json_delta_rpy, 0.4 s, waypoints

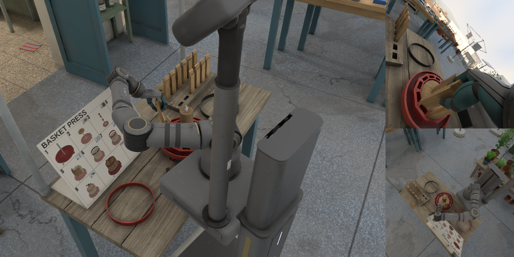R 425 -52 181, -18 -11 -98, -61 -76 20, 10, tips 13 26 104, 18 48 105, 3 49 106. Base. Camera -400 620 1108, 49 -52 -70, -73 -69 0

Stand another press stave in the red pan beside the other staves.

{"arm": {"position": {"x": -13.3, "y": 1.7, "z": -18.7}, "rotation": {"roll": -0.3, "pitch": 1.4, "yaw": -7.9}, "grip": 0.00, "thumb": {"thumb_x": 0.1, "thumb_y": 3.9, "thumb_z": -1.4}, "index": {"index_x": -0.2, "index_y": -2.6, "index_z": -1.0}, "middle": {"middle_x": 0.1, "middle_y": -1.0, "middle_z": -0.8}}, "base": {"forward": 0.2, "left": 0.1, "turn_left": 0.0}}
